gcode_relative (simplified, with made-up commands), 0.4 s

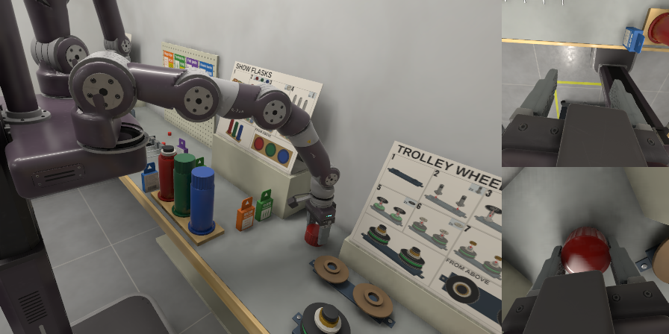R 563 -409 31, 12 -5 -99, -40 -92 0, 62. L 237 279 271, -1 -1 -100, -12 -99 1, 78. Base. Camera -92 -739 598, 62 63 -46, 74 -66 10

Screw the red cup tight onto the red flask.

T1 G91 G1 X-23.8 Y21.3 Z66.2 A-0.1 B-0.3 C1.0 S51.8
